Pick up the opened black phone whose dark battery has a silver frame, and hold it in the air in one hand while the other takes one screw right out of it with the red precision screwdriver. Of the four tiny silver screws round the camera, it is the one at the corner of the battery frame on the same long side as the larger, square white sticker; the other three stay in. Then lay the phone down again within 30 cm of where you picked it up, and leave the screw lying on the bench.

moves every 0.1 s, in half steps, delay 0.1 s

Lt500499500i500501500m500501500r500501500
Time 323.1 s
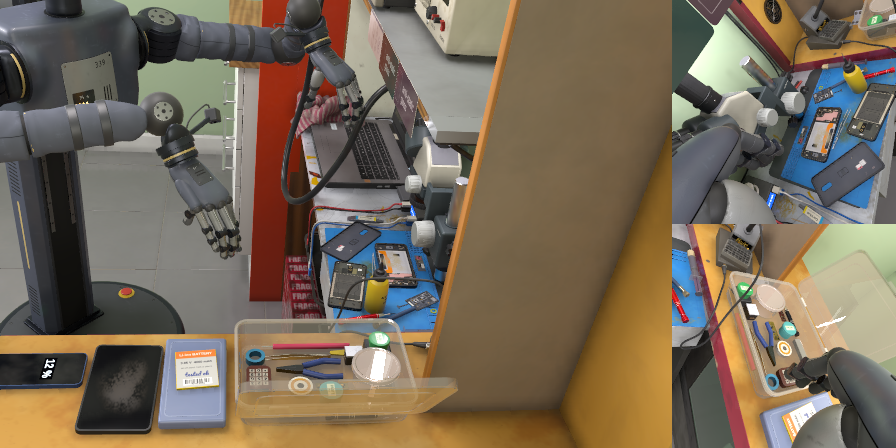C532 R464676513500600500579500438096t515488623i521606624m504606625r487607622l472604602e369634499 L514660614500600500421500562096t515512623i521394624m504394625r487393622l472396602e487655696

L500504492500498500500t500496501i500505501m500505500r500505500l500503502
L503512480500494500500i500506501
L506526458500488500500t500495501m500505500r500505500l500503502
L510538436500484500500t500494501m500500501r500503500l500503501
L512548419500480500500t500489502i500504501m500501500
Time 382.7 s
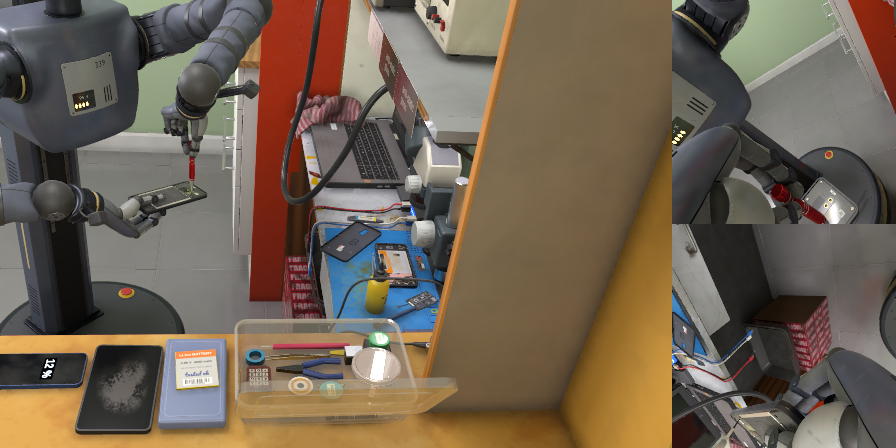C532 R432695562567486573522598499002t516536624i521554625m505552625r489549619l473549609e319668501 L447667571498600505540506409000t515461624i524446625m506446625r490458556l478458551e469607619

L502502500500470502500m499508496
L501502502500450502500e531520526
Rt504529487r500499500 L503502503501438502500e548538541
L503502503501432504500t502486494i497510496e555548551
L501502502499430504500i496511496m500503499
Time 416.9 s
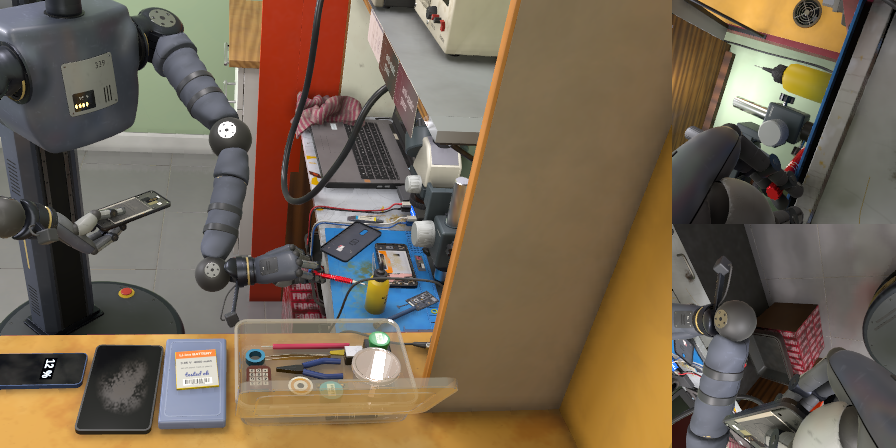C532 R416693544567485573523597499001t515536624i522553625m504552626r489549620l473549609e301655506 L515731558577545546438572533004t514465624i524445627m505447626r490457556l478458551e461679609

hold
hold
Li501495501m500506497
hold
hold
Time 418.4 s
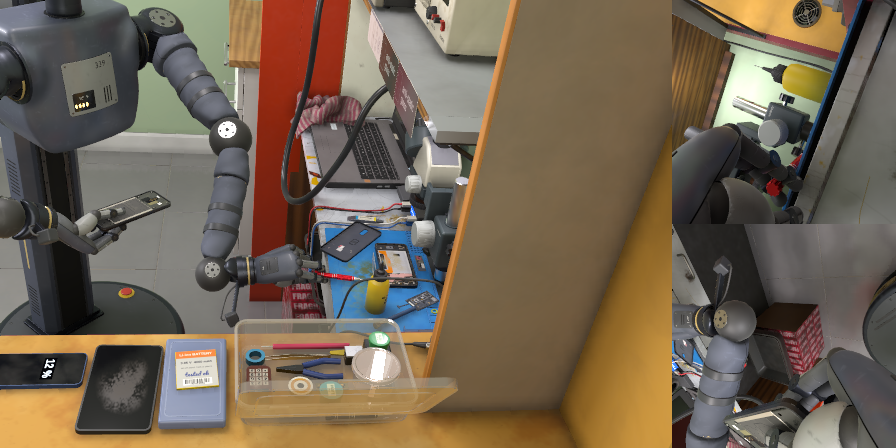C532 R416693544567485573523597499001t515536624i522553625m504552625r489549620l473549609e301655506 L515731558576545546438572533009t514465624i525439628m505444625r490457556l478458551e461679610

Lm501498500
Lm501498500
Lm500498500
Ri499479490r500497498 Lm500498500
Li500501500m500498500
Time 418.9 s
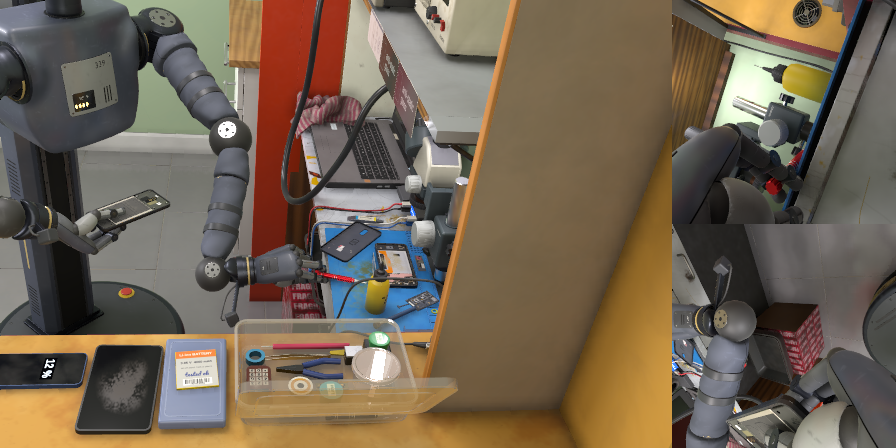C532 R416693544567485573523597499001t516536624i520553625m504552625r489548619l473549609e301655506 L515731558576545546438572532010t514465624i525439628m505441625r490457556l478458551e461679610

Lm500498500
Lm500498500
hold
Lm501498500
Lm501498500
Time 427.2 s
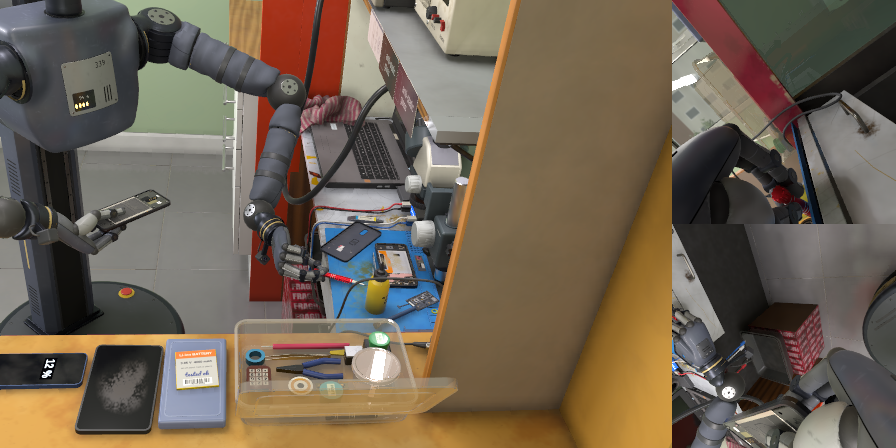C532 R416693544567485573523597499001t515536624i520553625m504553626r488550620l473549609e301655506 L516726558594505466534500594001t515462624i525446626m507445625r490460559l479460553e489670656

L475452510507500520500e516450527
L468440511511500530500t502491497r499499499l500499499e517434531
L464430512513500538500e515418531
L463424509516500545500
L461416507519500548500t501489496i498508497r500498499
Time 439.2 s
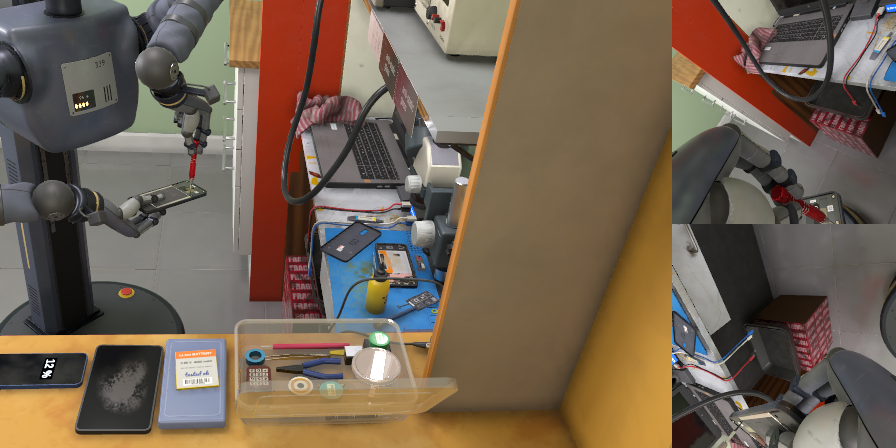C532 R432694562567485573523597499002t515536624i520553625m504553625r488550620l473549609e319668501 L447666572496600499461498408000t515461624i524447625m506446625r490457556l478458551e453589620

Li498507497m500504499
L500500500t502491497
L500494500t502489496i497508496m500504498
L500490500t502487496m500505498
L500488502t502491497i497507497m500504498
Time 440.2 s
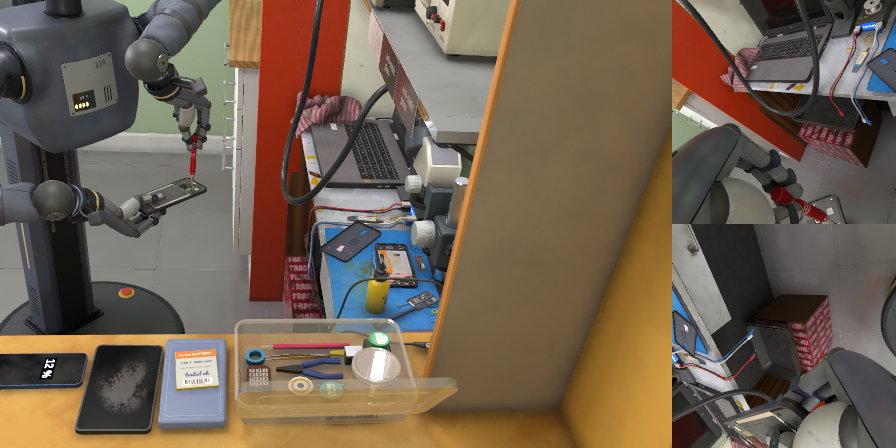C532 R432694562567485573523597499001t515536624i520553625m504553625r488550620l473549609e319668501 L447664572501600499444499417001t515462624i524446626m506446625r490457556l478458551e454589622

L497500505498602491500t501488496i498508497m499506497
L499500506498604493500t501487495m499507497e539494559
L501500504498604493500i497508497
L503500503498602493500t502487495i497509497m500507497
L501500502496602493500e560520589
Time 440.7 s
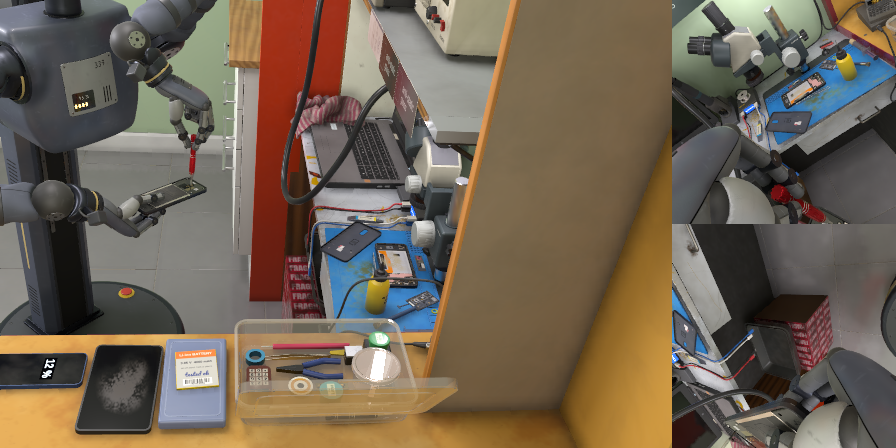C532 R432694562567485573523597499001t515536624i520553625m504553625r488550621l473549609e319668501 L447664573505600493400504497000t515461624i524447626m505446625r490457556l478458551e460584636

L500500502496604493500
L501500504498604493500e570550606
L505500503498600493500
L505500503498594493500e552566597
L504500501497588495500
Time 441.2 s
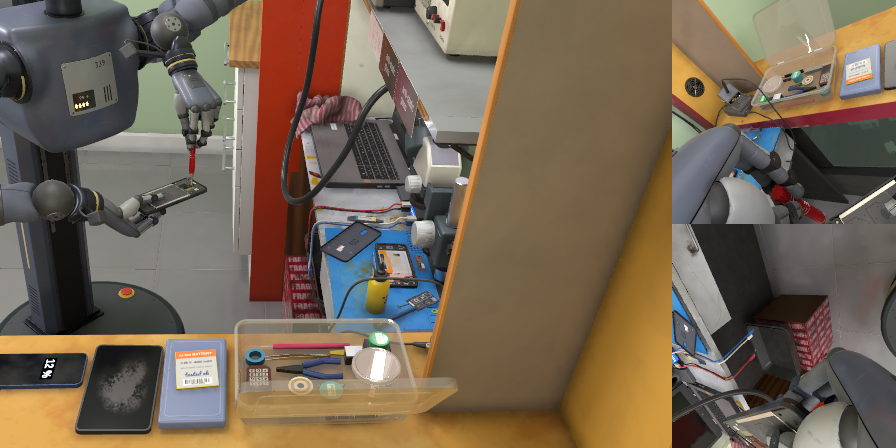C532 R432694562567485573523597499001t515536624i520553625m504553625r488550621l473549609e319668501 L447664573501599487441511580000t515461624i524446626m506446625r490457556l478458551e477595662

L502500499497580495500e528552561
L504500499499572498500
L505500497499568498500
L505498497497568495500e535582507
Ri499478489m500497499r501495498 L504498499497570495500e540606487
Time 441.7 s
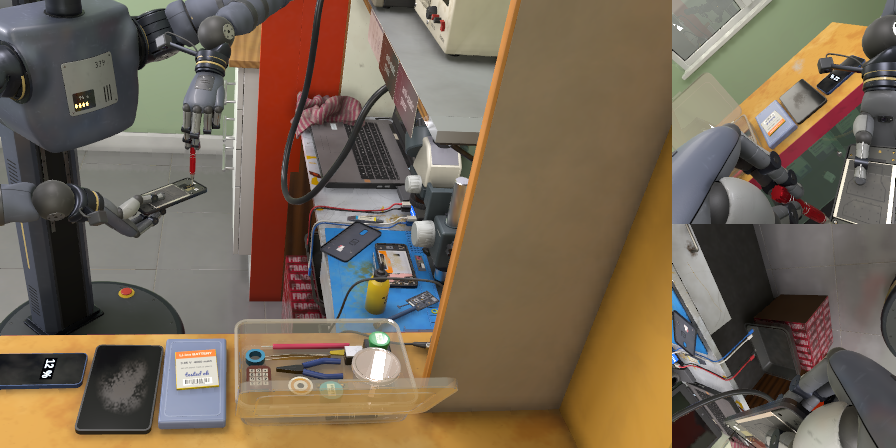C532 R432694562567485573523597499001t515536624i520553625m504553625r488550621l473549609e319668501 L447664573496599487510514599000t515461624i524446626m506446625r490457556l478458551e485609676

L504502499497572495500e536610472
L502502499497582495500e526596453
L500502498498594493500
L501500496498600493500
L499500496498604493500
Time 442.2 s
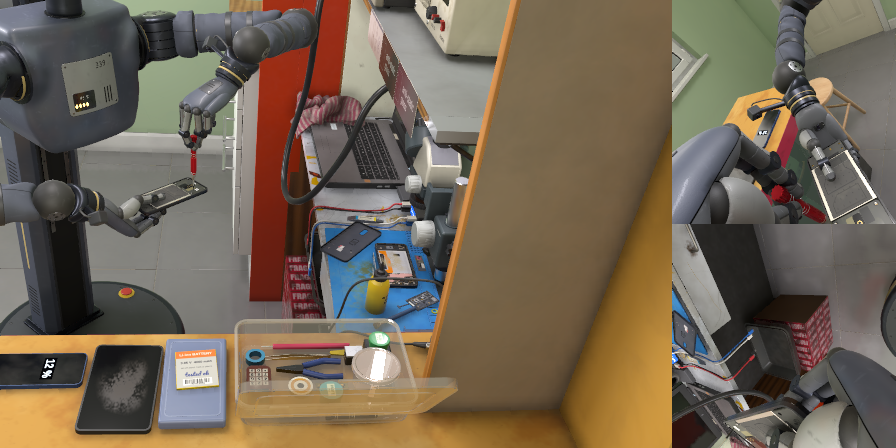C532 R432694562567485573523597499002t515536624i520553625m503553626r489550621l473549609e319669501 L448664573491599489574514566000t515461624i524446626m506446625r490457556l478458551e493634666

L499500498496606491500e488514392
L499500498496604491500e478498389
L499500496498604491500e469480393
L497500495499604489500
L497500497497604489500e458464411
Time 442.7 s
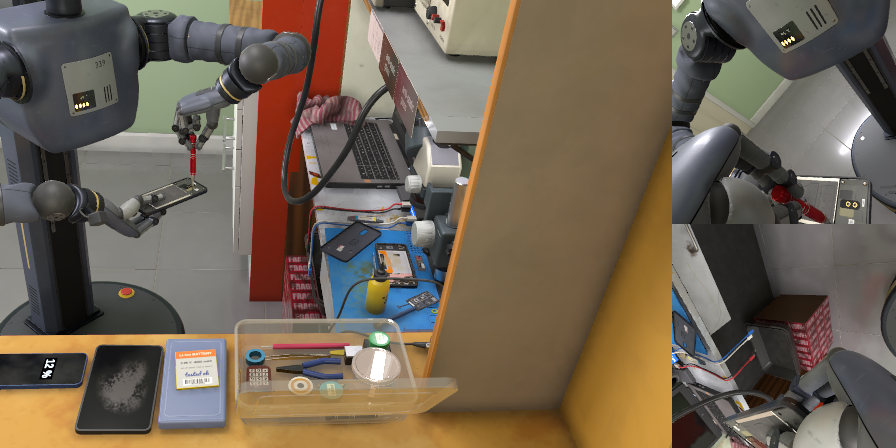C532 R432694562567485573523597499002t515536624i520553625m503553626r489550621l473549609e319669501 L448664573489599495597509476000t515461624i524446626m506446625r490457556l478458551e489637639

L497500497497602489500e453426431
L498498500498588491500e450396452
L498498501500566494500e453400472
L500500500499542496500e467434485
L502502500t500488496i498507497m500505498
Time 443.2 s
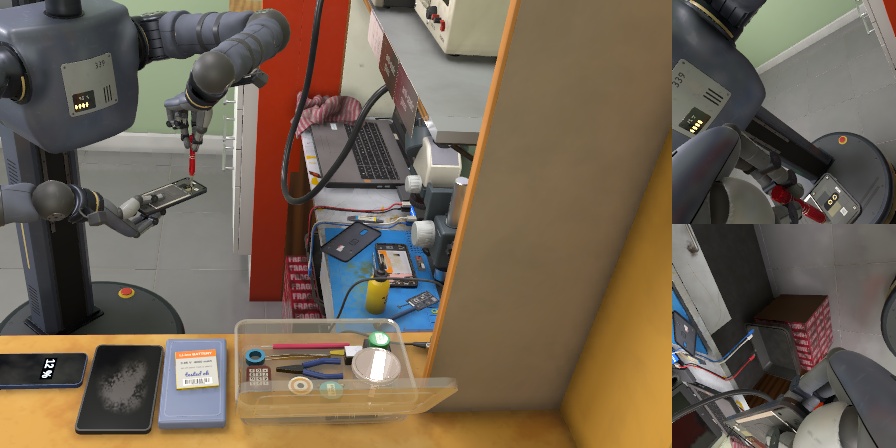C532 R432694562567485573523597499002t515536624i520553625m503553626r489550621l473549609e319669501 L447664572494600500547503412000t515461624i524446626m506446625r490457556l478458551e477619623

L502504500t500491497i499506497m500504498
hold
hold
Rt504528487i499479489r500495497 Lt501490497i498506498
hold
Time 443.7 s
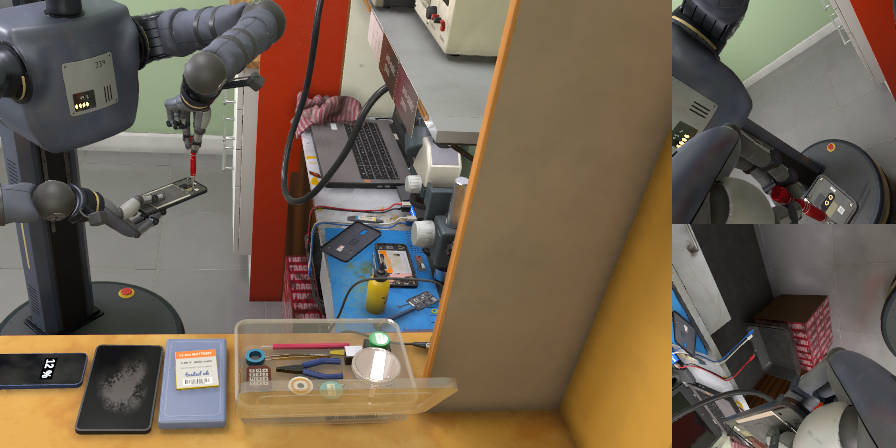C532 R432694562567485573523597499002t515536624i520553625m503553626r489550621l473549609e319668501 L447664572495600500540502409000t515461624i525447625m506446625r490457556l478458551e475616622

hold
L498500500
hold
hold
hold
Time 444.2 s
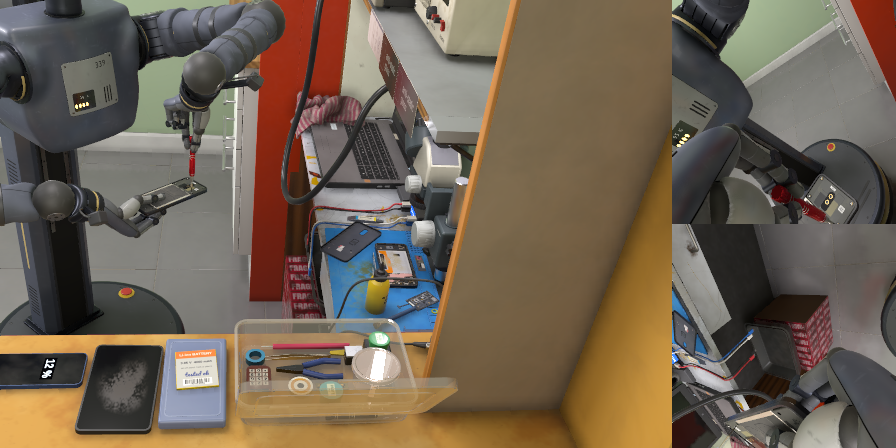C532 R432694562567485573523597499002t515536624i521553625m503553626r488550620l473549609e319668501 L447664572495600500540502409000t515461624i525446626m506446625r490457556l478458551e475616622

L500502502
L500504502
L500506500
L500506500
L500508500
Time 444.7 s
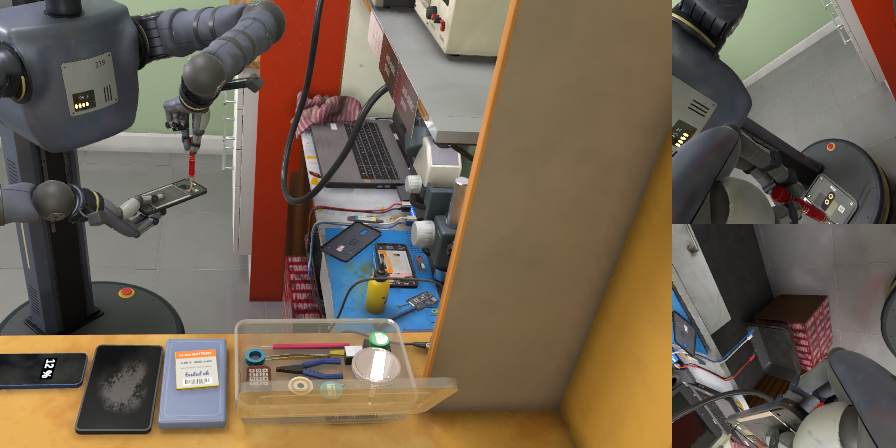C532 R432694562567485573523597499002t515536624i521553625m503553626r488549620l473549609e319668501 L447665572495600500540502409000t515461624i525446626m506446625r490457556l478458551e475616622

L500508502
L500508502
L500506500
hold
Lt501488496i498508497m500506497
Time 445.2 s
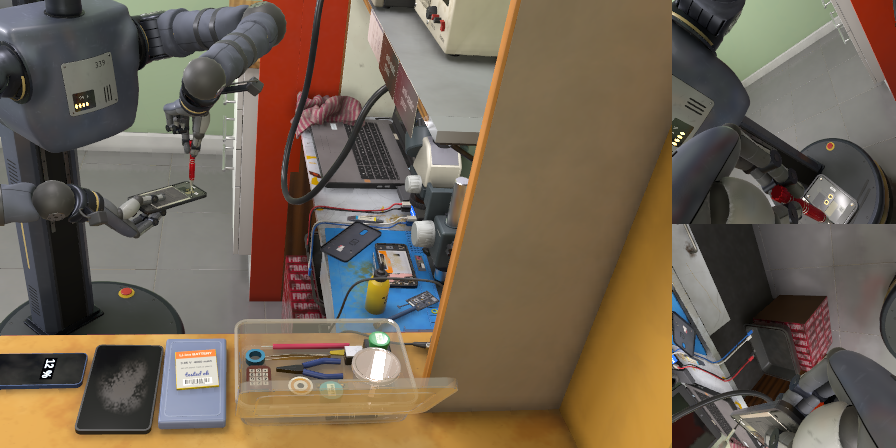C532 R432695562567485573522597499002t516536624i521554625m503553626r488549620l473549609e319668501 L447667572495600500540502409000t515461624i525446626m506446625r490457556l478458551e476617622

Lt502487495i497508497
Lt502486495i497509497m500507497
L500502502500494500500
L501502502500484502500t501487495
L504502501499468504500e512498519
L506500501501456504500
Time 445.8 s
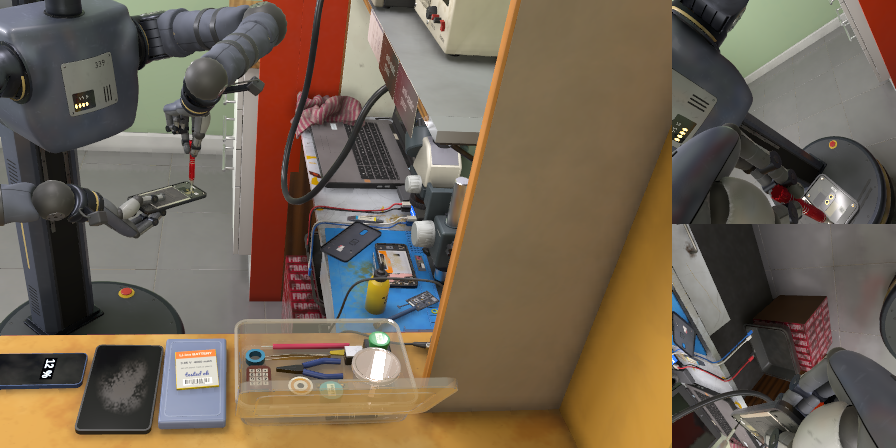C532 R432694562567485573522597499002t516536624i521554625m503553626r488549619l473549609e319668501 L447667572495600500545502411000t516460624i524446626m506446625r490457556l478458551e477618623

L504500501501448504500
L503502503500446506500e523504539
L503502503500446506500
L501500502500446506500
L501502502500446506500
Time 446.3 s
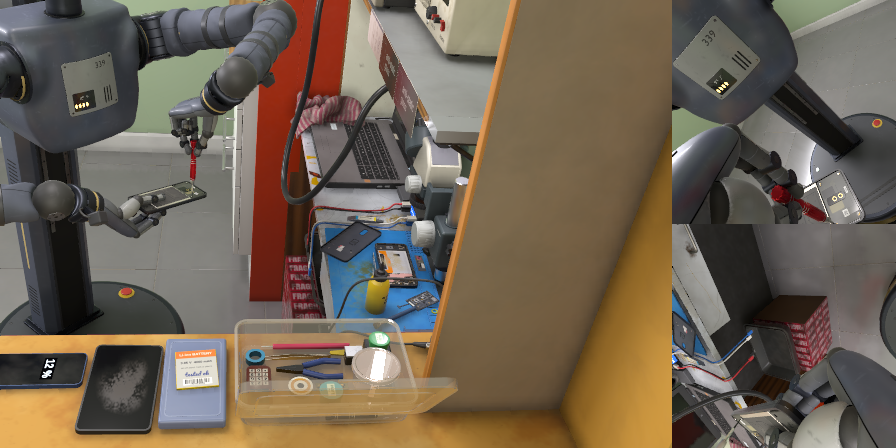C532 R432694562567485573522597499002t516536624i521554625m503553626r488549619l473549609e319668501 L448667572491600497580506440000t515461624i524447626m506446625r490457556l478458551e482618632

L503502503501446504500e528524554
L501502502501446504500e530538555
Rt502528488i498477489r500497499 L501502502501446504500e528542554
L501500502501446504500
L500500502501444504500
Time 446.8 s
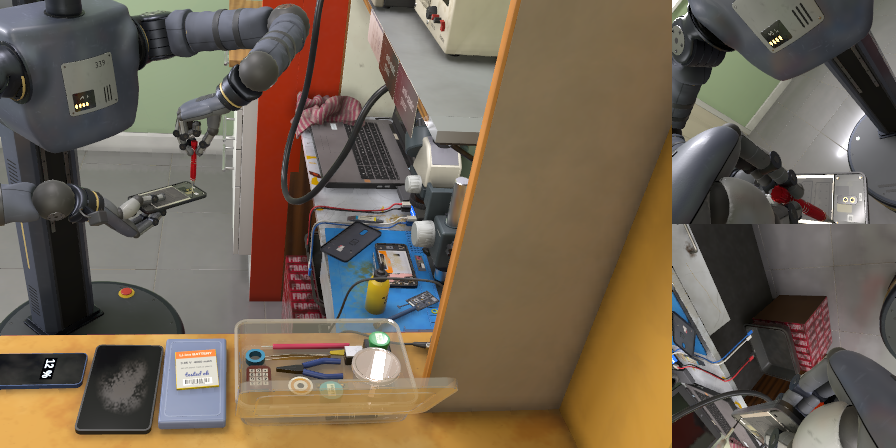C532 R432694562567485573522598499002t516536624i521554625m503553626r488549619l473549609e319668501 L448667573489599493598510485000t515461624i524447626m506446625r490457556l478458551e489625645

Rm501496498r501496498 L498502501501444504500
L500502502501446504500
L500502502501446504500
L500502502501446504500e499484555
L499500504501454502500
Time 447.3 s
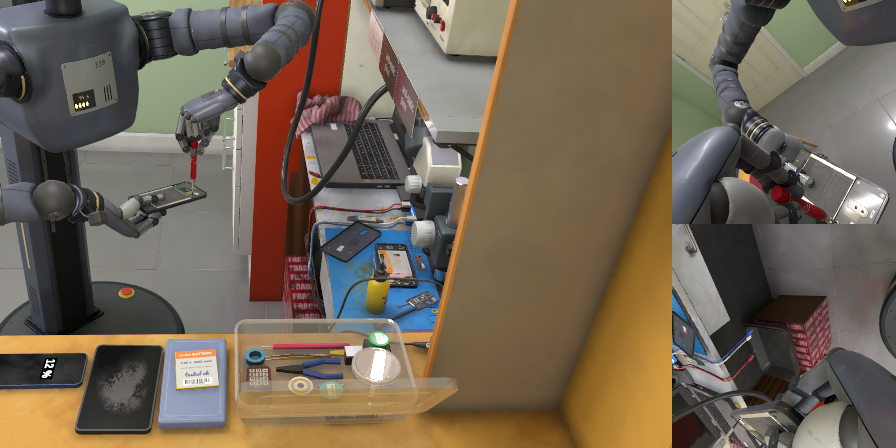C532 R432695562567486573522598499002t516536624i522554626m504553625r488549620l473549609e319668501 L448667573490599489593514534000t515461624i524447626m506446625r490457556l478458551e491625660

L500500502500464502500
L498502500500476502500
hold
hold
hold
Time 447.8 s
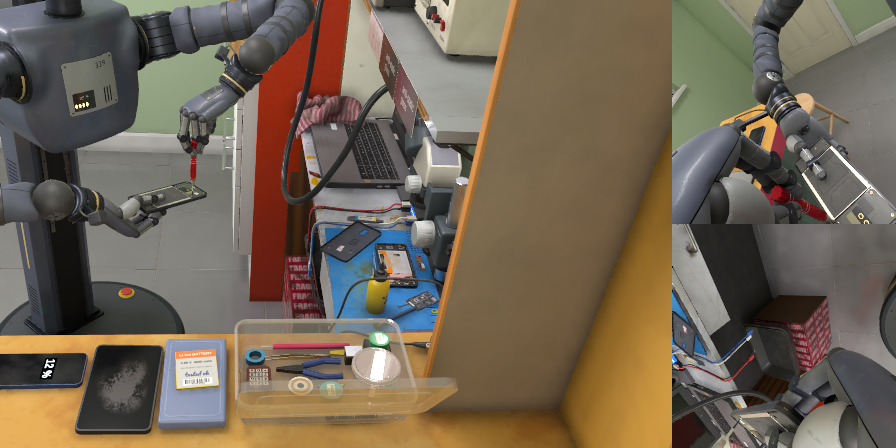C532 R432694562567486573522598499002t516536624i522554626m504553625r488549620l473549609e319668501 L448667573491599487579515559000t515461624i524447626m506446625r490457556l478458551e490622668

L500502502500492500500t503486495i498508497
L498502501500484500500
L498500501500476502500
L498502501500470502500
L498502501500466502500e487468526
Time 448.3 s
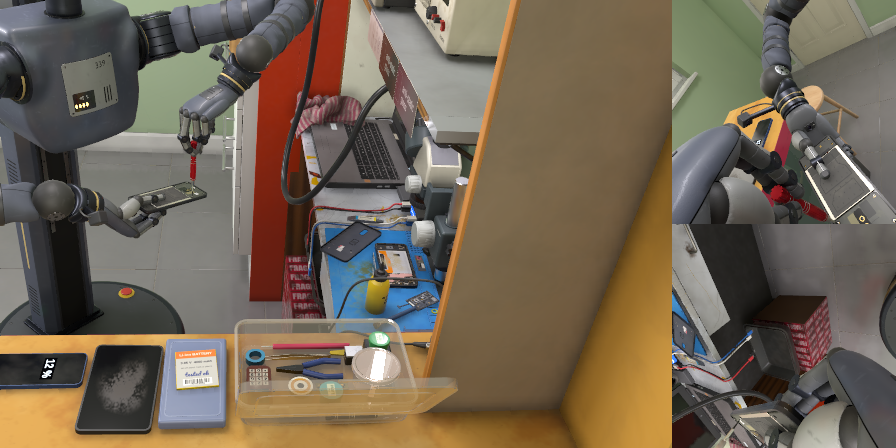C532 R432694562567486573522598499002t516536624i522554626m504553625r488549620l473549609e319668501 L448667573492599486573516567000t515461624i525447626m506446625r490457556l478458551e490621670

L500502502501464502500
L500502502501464502500
L498502501500464502500
L498502501500464502500
L497502503500464502500e466434506
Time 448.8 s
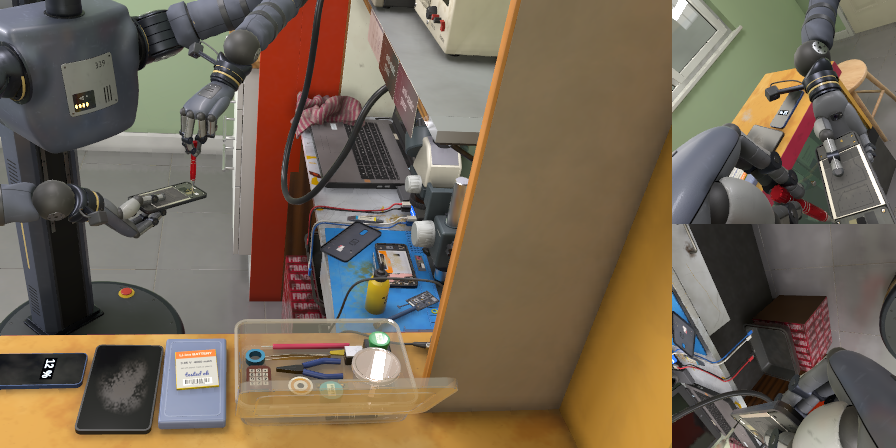C532 R432694562567486573522598499002t516536624i522554626m504553625r488549620l473549609e319668501 L448667573494599484547517586000t515461624i525447626m506446625r490457556l478458551e486611676

L498502501502464500500
L498502501502466500500e458432494
L500502502501472502500
L501502502500480502500e477468494
L502502500500490500500
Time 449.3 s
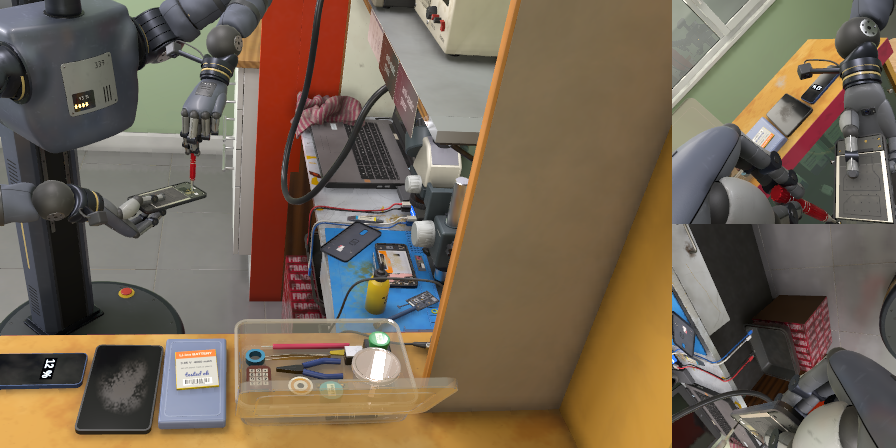C532 R432695562567485573522597499002t516536624i522554626m504553625r488549620l473549609e319668501 L447667573498599483519517597000t515461624i525447626m506446625r490457556l478458551e476595676

hold
hold
L498502501500492500500e496496499
L498502501502482500500e499498498
L497502503502472500500e506508493
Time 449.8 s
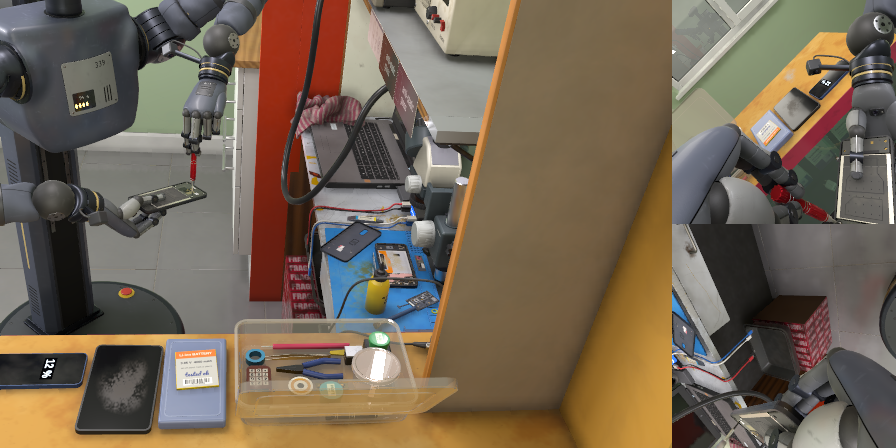C532 R432695562567486573522598499002t516536624i522554626m504553625r488549620l473549609e319668501 L447667573498598483512517598000t515461624i525447626m506446625r490457556l478458551e475593675

L498502501502464500500
L498502500500460502500
L498502500500460502500
Rt501529488i498477488m500497499 L498502500500460502500
L498502500501460502500
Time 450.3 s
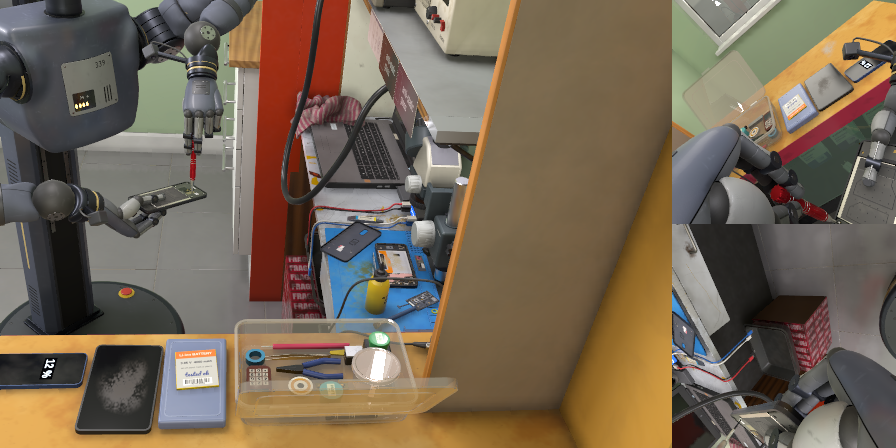C532 R432694562567486573522598499002t516536624i522554626m504553625r488549620l473549609e319668501 L447667573502599483481517597000t515461624i525447626m506446625r490457556l478458551e475592672

L498502500501460502500
L496502499502462500500
L496502499502462500500
L498502500501460502500
L500502500501460502500e468474455
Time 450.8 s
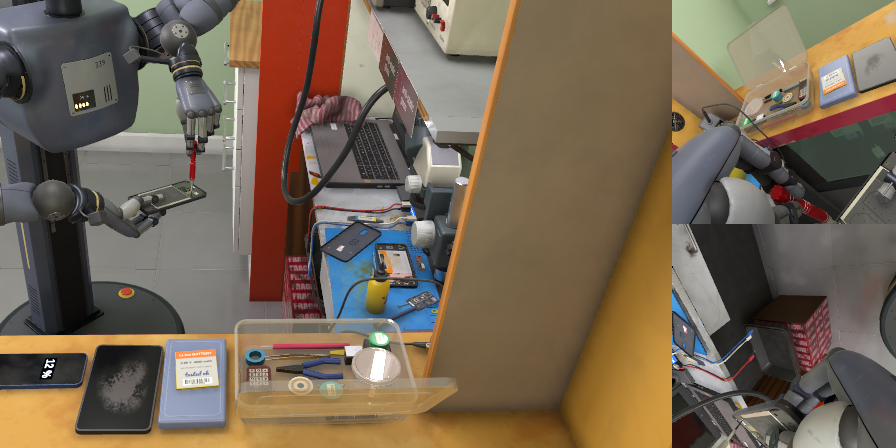C532 R432694562567485573522597499002t515537625i520554626m504553626r488548620l473549609e319668501 L447667573505599486448515584000t515461624i525447626m506446625r490457556l478458551e471588662

L498502500501460502500
L498500500501460502500
L498500500501460502500
L499502498501460502500t504486495m499508496
L498502500501462502500
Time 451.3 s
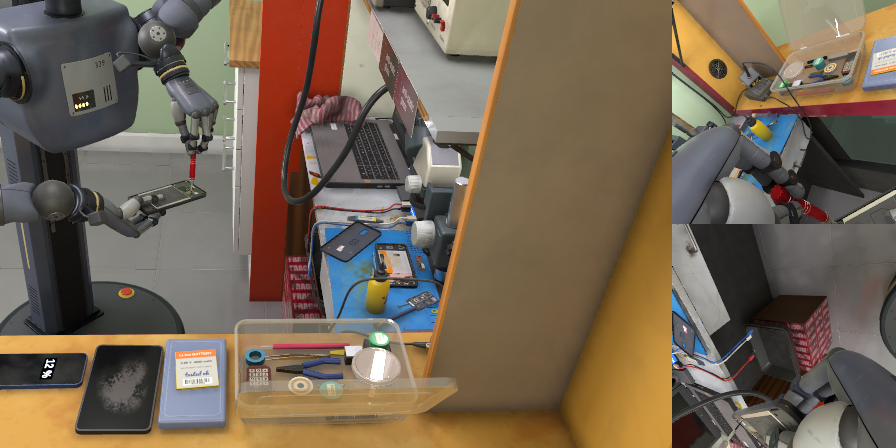C532 R432694562567485573522597499002t515537625i520554626m504553626r488548620l473549609e319668501 L446667573507599488423513563000t515461624i525447626m506446625r490457556l478458551e463582651

L498502500502468500500e471488466
L500502500502478500500t501487495m500506497
L500502500502488500500
hold
hold
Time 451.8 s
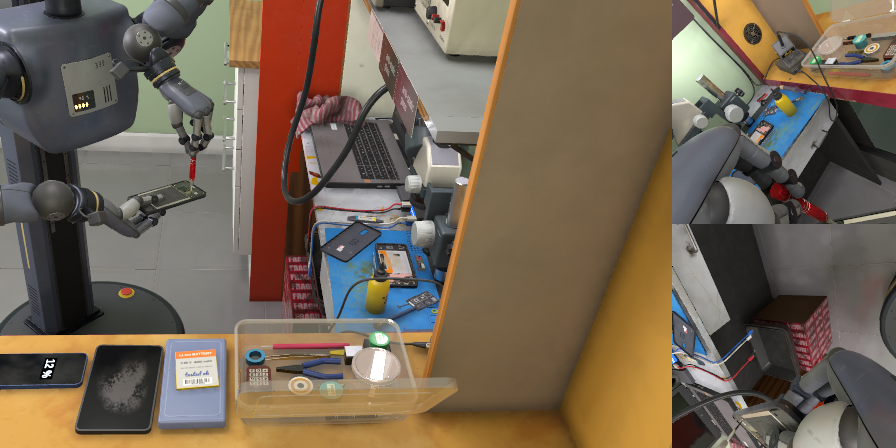C532 R432694562567485573522597499002t515537625i520554626m504553626r488548620l473549609e319669501 L446667573508599491409511539000t515459624i525446626m505449624r490457556l478458551e458580644

hold
hold
Lt501491497i497507497m501502499
Lt501492497
Rt501528487r500497499 Lt501493498i498506498m500501500
Lt501494498
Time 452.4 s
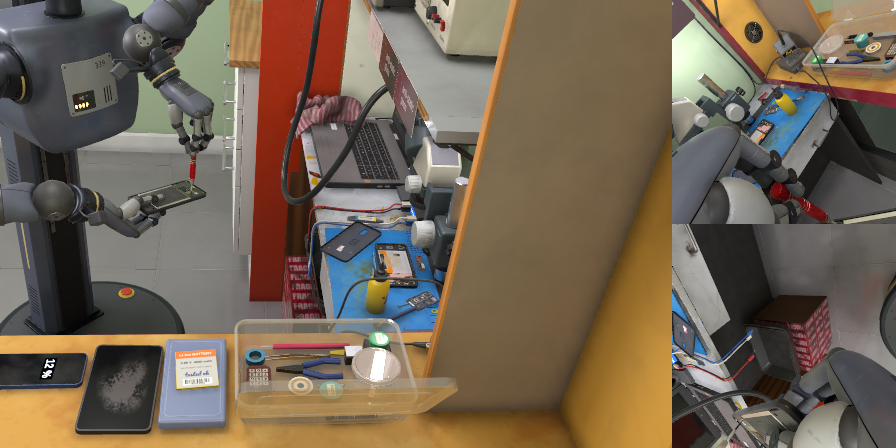C532 R432694562567485573522597499002t515537625i520554626m504553626r488548620l473549609e319669501 L446667573508599492409511539000t515459623i525445626m506449624r490457556l478458551e458580644

hold
hold
hold
L500502502500490500500t501495498m501501499
L498502501500480500500r500500501l500500501
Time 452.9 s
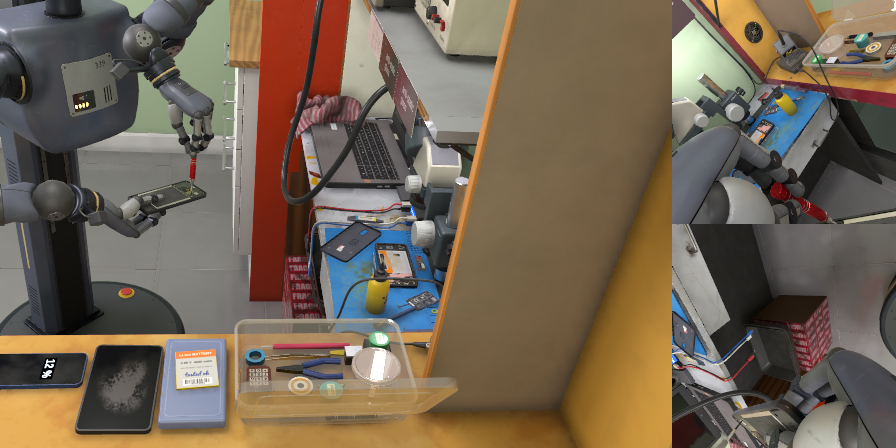C532 R432694562567485573522597499002t515537624i520554626m504553626r488548620l473549609e319669501 L446667573508599492409511539000t515459624i525445626m505448624r490457556l478458551e458580644

L496502499500470500500
L498502500500462500500i498506498
L498502500502458500500e468496461
L498502500502458500500
L496500499500458500500
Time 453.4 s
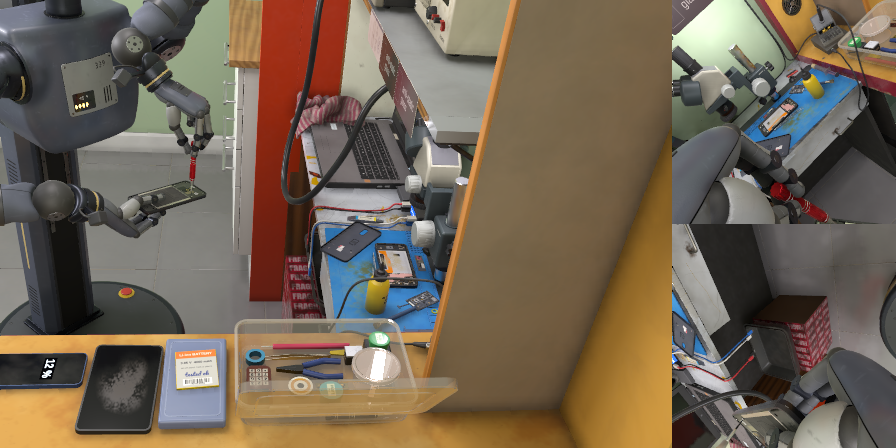C532 R432694562567485573522597499002t515537624i520554626m504553626r488548620l473549609e319669501 L446667573510599494401511512000t515460623i525446626m506448624r490457557l478458552e452579636

L496502499500458502500
L498502500501458502500
L500502498501458502500e511526464
L500502498501456502500e532542463
L500502498501456502500e540550465
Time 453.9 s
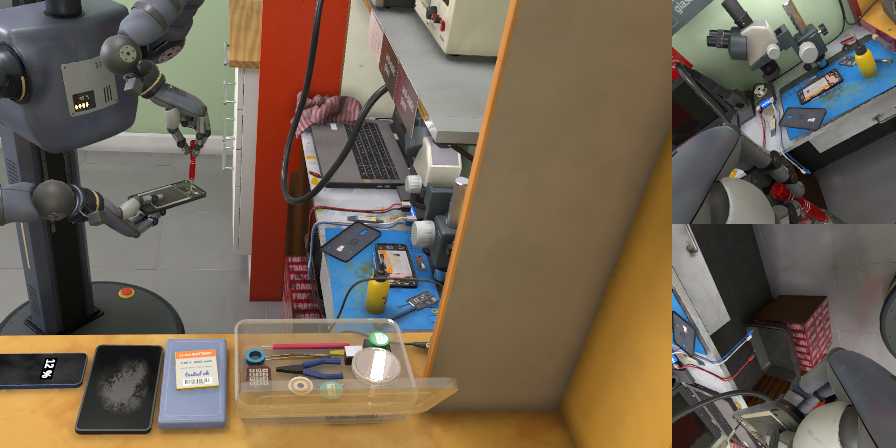C532 R432694562567485573522597499002t515537624i520554626m504553626r488548620l473549609e319668501 L446667572510599498404510473000t515460623i525446626m506448624r490457557l478458552e449582627

L500502498501458502500e531546468
L500502498501458504500e525542473
L500502498501458504500e529546474
L500502498501458502500e526544478
L502502500501458502500e517536480
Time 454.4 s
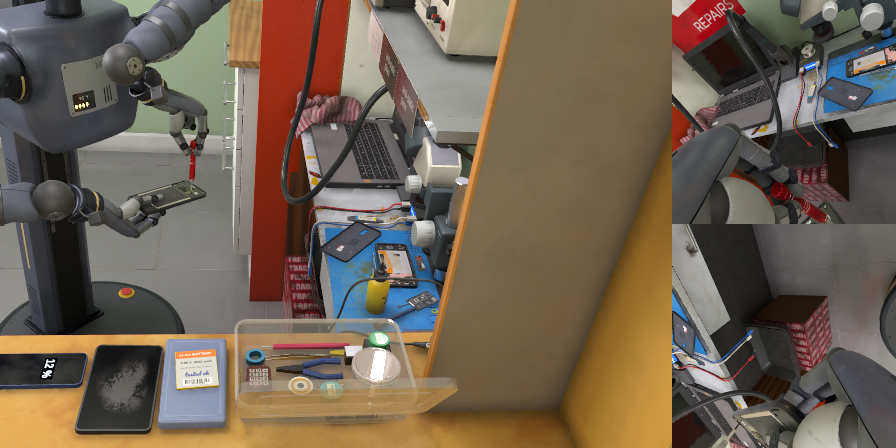C532 R432694562567485573522597499002t515537624i520554626m504553626r488548620l473549609e319668501 L446667572508600502421507439000t515460623i525446626m506448624r490457557l478458552e458594620

L502502500501458502500e491504487
L500502500503458505500e459470490
L500500498501458504500t501496499i498505498m500500501e442458492
L500500498500466502500r500501501l501501501e452468492
Rt500528488r501496498 L500500498500476502500e468482494
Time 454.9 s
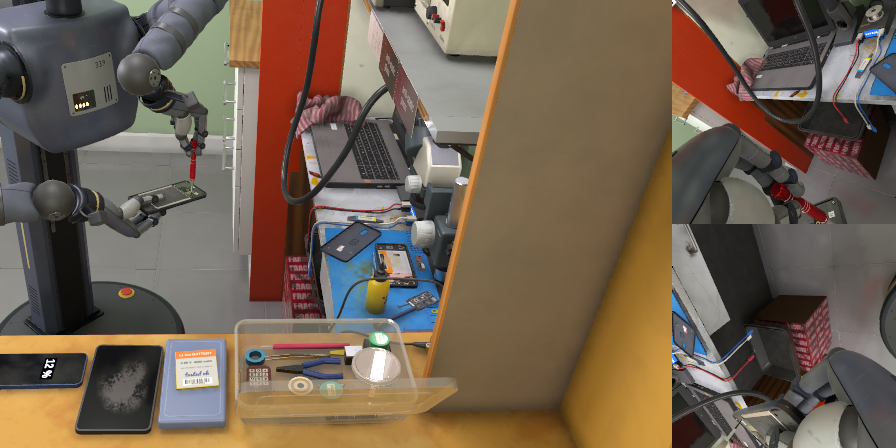C532 R432694562567485573522597499002t515537624i520554626m504553626r488548620l473549609e319668501 L446667572503600506451507413000t515460623i525446626m506448624r490457557l478458552e452592616

Lr500501502
L502502500500496500500
Lt501495498m500501499
Lt501494498i498506498r500500499
hold
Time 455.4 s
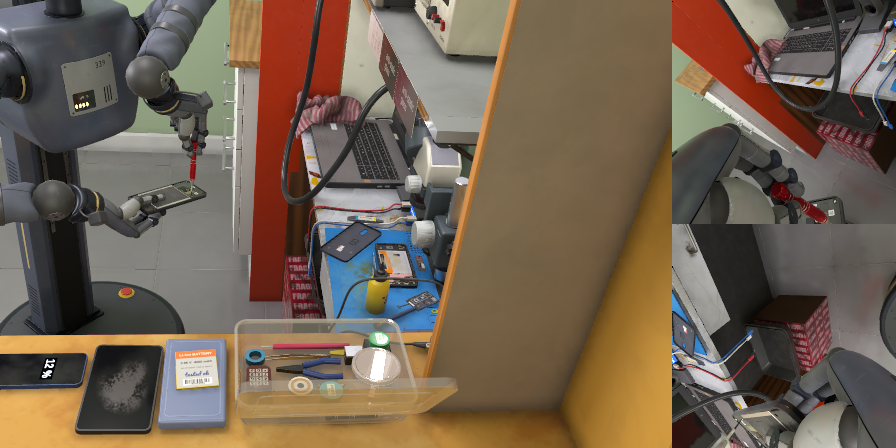C532 R432694562567485573522597499002t515537625i520554626m504553626r488548620l473549609e319668501 L447667571502600506461506408000t515460624i525445626m506448624r490458559l479459553e448590616

L500496502r500499499
L500488502
L498484500
L498484500500504500500t501497499i498505498m500500501e507500506
L500488502498522500500r500501501e519504513
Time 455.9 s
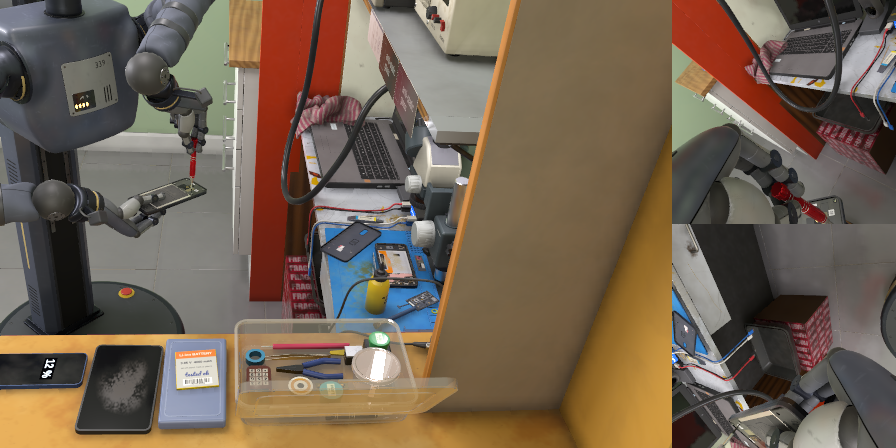C532 R432694562567485573523597499002t514536625i520554625m504553626r488549620l473549609e319668501 L447665571502600506461506408000t515460623i525445626m506448624r490457558l479459553e448589616

L499494506495546497500l500500501e536508521
L498498508495574495500t500497499e540506529
L497500505496594493500e517480539
L497500505496602493500t500495499m500500499
L496498507498604491500i498506498
